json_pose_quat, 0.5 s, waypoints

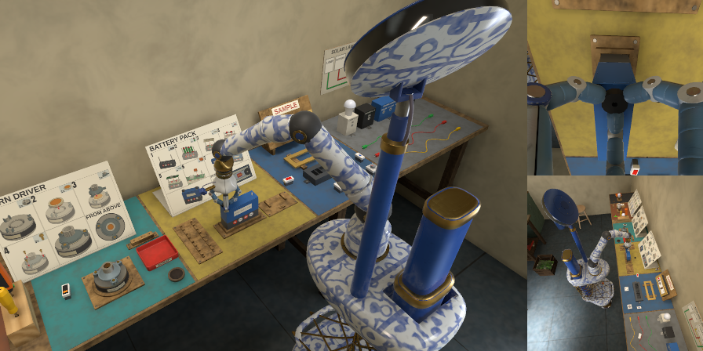R 493 284 121, 1 2 -100, 88 -47 0, 21, tips 0 -19 131, 16 9 132, -15 9 131. Base. Camera -491 800 1138, 64 -45 -62, -57 -82 0
{"arm": {"position": [0.493, 0.284, 0.121], "rotation": [0.006, -0.856, -0.516, -0.007], "gripper": 0.021, "thumb": [0.000, -0.019, 0.131], "index": [0.016, 0.009, 0.132], "middle": [-0.015, 0.009, 0.131]}, "base": [0.000, 0.000, 0.000]}

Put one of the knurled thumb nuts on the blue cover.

{"arm": {"position": [0.493, 0.283, 0.121], "rotation": [0.006, -0.787, -0.617, -0.006], "gripper": 0.025, "thumb": [0.000, -0.022, 0.132], "index": [0.018, 0.010, 0.132], "middle": [-0.018, 0.010, 0.132]}}
